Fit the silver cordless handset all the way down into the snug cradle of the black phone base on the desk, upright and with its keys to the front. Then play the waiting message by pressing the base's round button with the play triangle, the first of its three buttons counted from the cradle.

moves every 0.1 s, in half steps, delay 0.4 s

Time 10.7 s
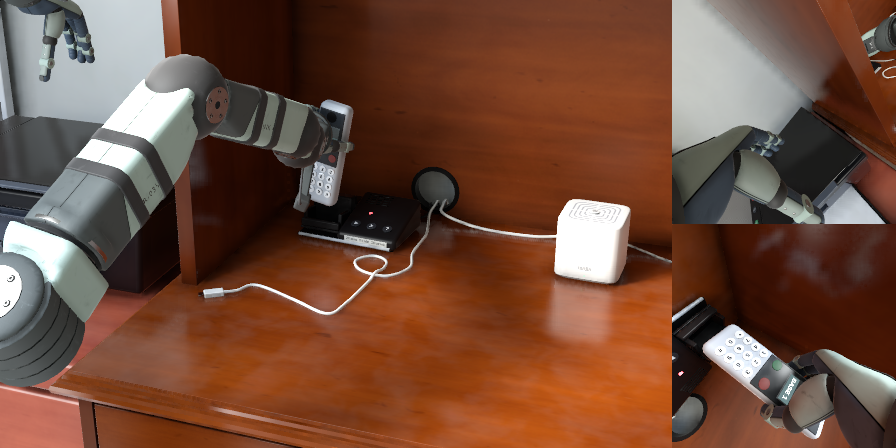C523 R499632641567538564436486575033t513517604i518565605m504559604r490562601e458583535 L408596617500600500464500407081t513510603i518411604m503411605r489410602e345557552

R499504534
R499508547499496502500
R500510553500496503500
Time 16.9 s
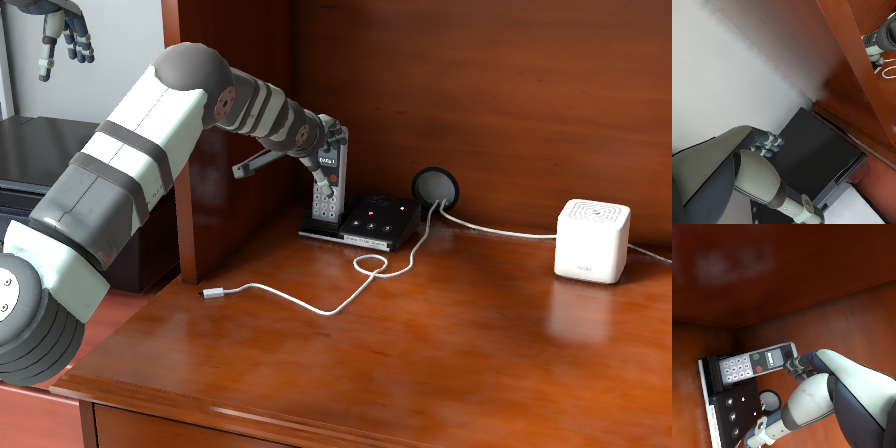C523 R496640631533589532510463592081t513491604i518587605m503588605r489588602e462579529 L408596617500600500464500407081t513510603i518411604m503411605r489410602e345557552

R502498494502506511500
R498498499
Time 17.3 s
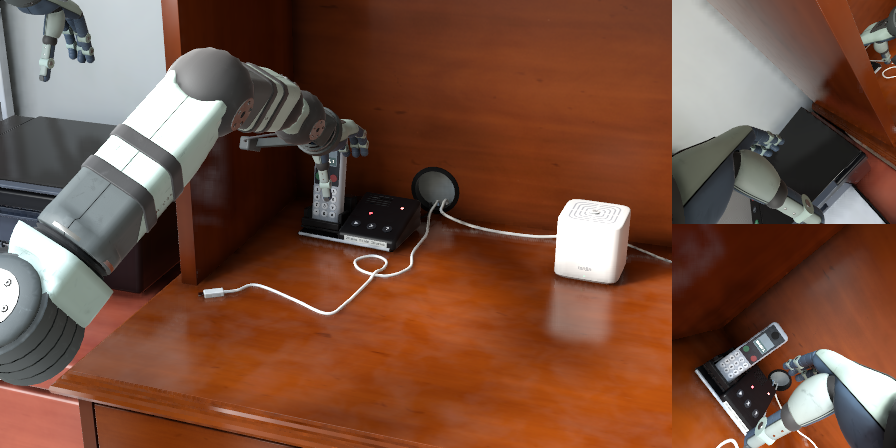C523 R499640627514594531536466587081t513491604i518587605m503588605r489588602e466579526 L408596617500600500464500407081t513510603i518411604m503411605r489410602e345557552

hold
hold
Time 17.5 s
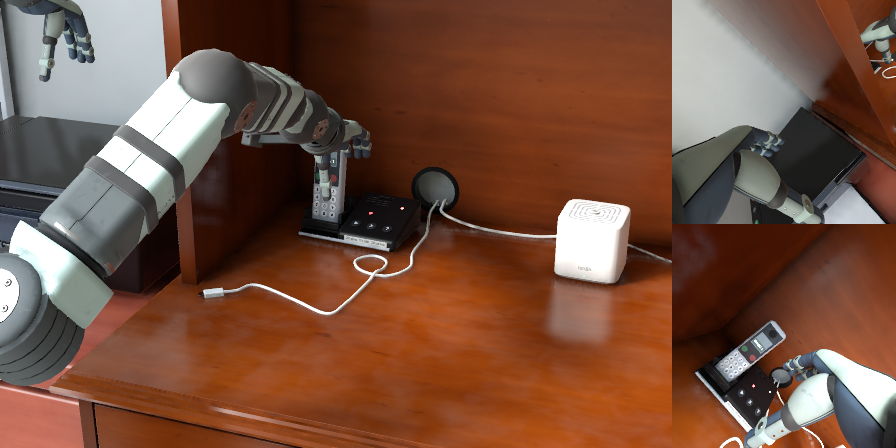C523 R499640627513594531537466587081t513491604i518587605m503588605r489588602e467580526 L408596617500600500464500407081t513510603i518411604m503411605r489410602e345557552

hold
R498498499
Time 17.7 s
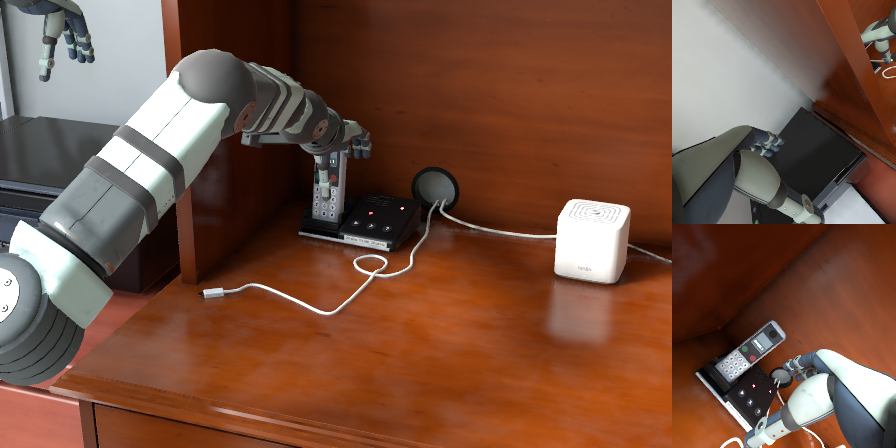C523 R499640627513594531537466587081t513491604i518587605m503588605r489588602e467580526 L408596617500600500464500407081t513510603i518411604m503411605r489410602e345557552

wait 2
Ri500501500
Rt514508502i501506498m500502500r500501500
Rt539531498i502517491m500514498r500507498
Rt550556483i504527482m500526492r498518493
Rt534573466i504527480m501534484r497525487
Rt501570461i503518485m501523486r496525483
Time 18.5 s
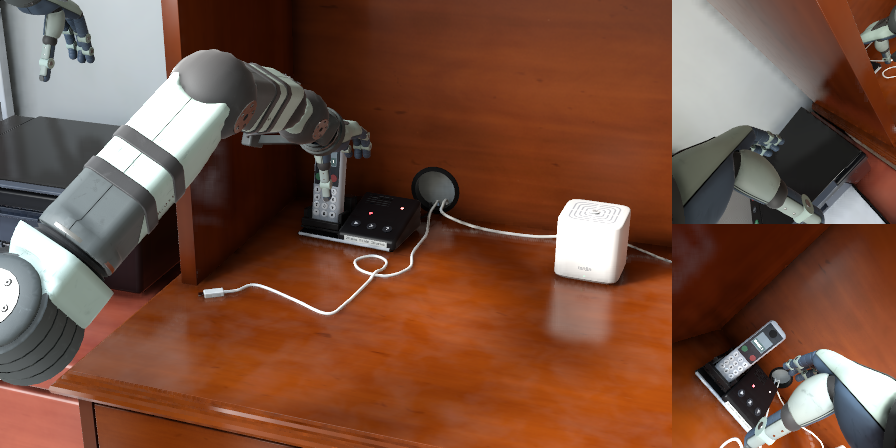C523 R499640627513594531537466587081t513491604i518587605m503588605r489588602e467580526 L408596617500600500464500407081t513510603i518411604m503411605r489410602e345557552

Rm500512491
Rt483524485m500506494r499505496
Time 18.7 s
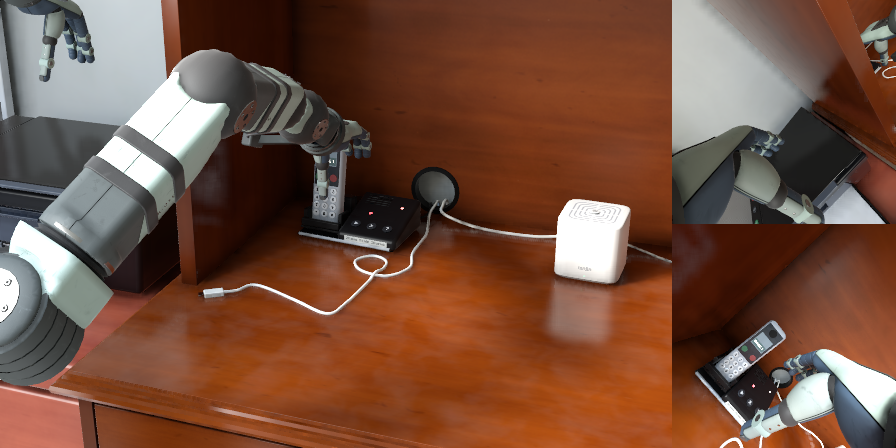C523 R499640627513594531537466587078t538506605i519596601m503596605r489592601e467580526 L408596617500600500464500407081t513510603i518411604m503411605r489410602e345557552

Rt491506499i501502498m500497503r500498502
Rt493496507i502493506m500458518r501478514
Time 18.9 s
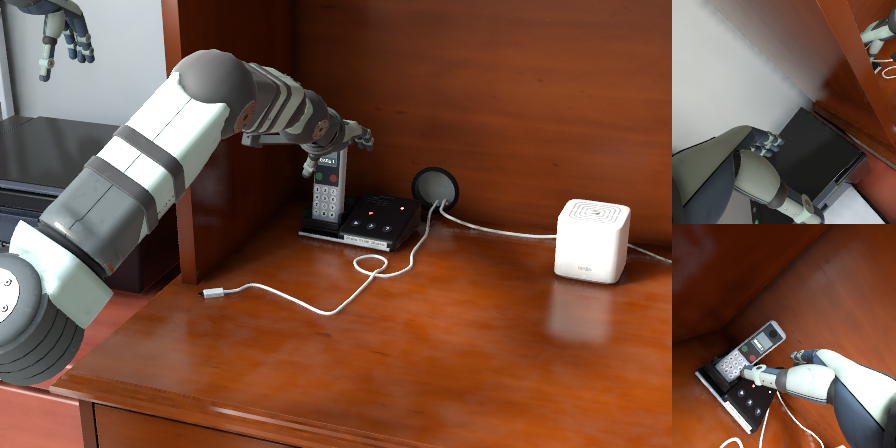C523 R499640627513594531537466587052t566552584i521613590m503618595r487609593e467580526 L408596617500600500464500407081t513510603i518411604m503411605r489410602e345557552

Rt490488513i502482513m501417501r504433509
Rt484484513i502483512m501417466r506417475
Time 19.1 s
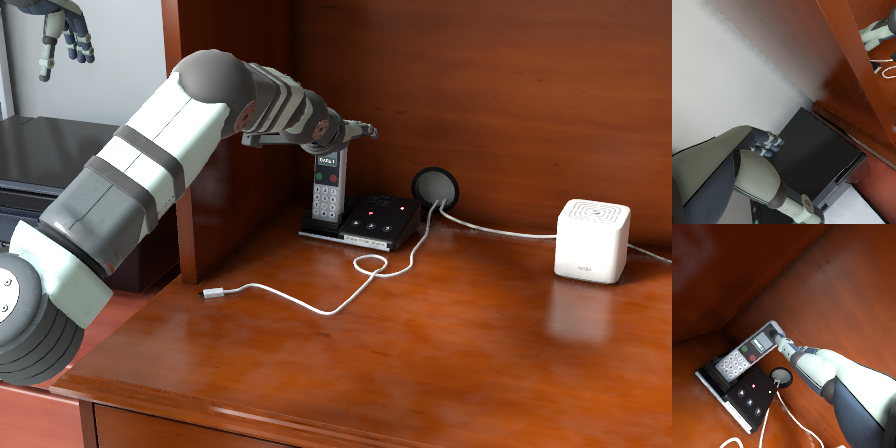C523 R499640627513594531537466587026t555582565i522616587m504624590r485619584e467580526 L408596617500600500464500407081t513510603i518411604m503411605r489410602e345557552

Rt482486509i501488507m500448451r505437454
Ri500490505r503476455
